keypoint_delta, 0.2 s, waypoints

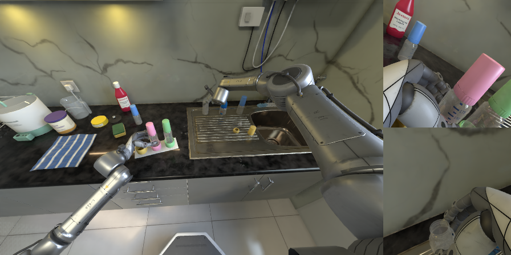R 106 503 765, -50 77 40, 62 0 78, 36, tips 14 25 134, 26 78 135, 6 77 135, -11 45 61. L -205 522 444, 83 37 42, 45 2 -89, 39, tips 14 -22 135, 26 -77 136, 7 -78 136, -11 -75 131. Camera 1465, 0 70 71, 100 0 0

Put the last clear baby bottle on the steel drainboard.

R498482455510501511491500487t501520495i498488497m500491498r500502499 L499500502503501489502501499t500499499i500500500m500499500r500498500
